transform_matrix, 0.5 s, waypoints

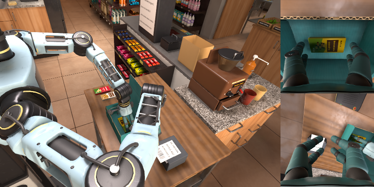R 408 -288 221, 0 0 -100, -21 98 0, 18, tips 19 -17 131, 19 17 131, -19 17 131, -19 -17 131. L 442 -57 48, 6 -1 -100, 9 100 -1, 112, tips 19 64 131, 19 -65 132, -19 -63 132, -19 64 132. Base. Camera 145 -584 792, 44 60 -66, 84 -54 6
right matrix: -0.977 -0.214 -0.002 0.408 -0.214 0.977 0.000 -0.288 0.002 0.001 -1.000 0.221; gripper: 0.018; thumb: 0.019 -0.017 0.131; index: 0.019 0.017 0.131; middle: -0.019 0.017 0.131; ring: -0.019 -0.017 0.131
left matrix: -0.994 0.093 0.057 0.442 0.093 0.996 -0.012 -0.057 -0.058 -0.006 -0.998 0.048; gripper: 0.112; thumb: 0.019 0.064 0.131; index: 0.019 -0.065 0.132; middle: -0.019 -0.063 0.132; ring: -0.019 0.064 0.132
base: 0.000 0.000 0.000

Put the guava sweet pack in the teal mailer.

right matrix: -0.977 -0.214 -0.002 0.408 -0.214 0.977 -0.001 -0.288 0.002 0.000 -1.000 0.221; index: 0.019 0.018 0.131; middle: -0.019 0.018 0.131; ring: -0.019 -0.018 0.131
left matrix: -0.994 0.102 0.041 0.442 0.102 0.995 -0.004 0.035 -0.041 0.000 -0.999 0.130; gripper: 0.078; thumb: 0.019 0.044 0.131; index: 0.019 -0.047 0.132; middle: -0.019 -0.047 0.132; ring: -0.019 0.047 0.132
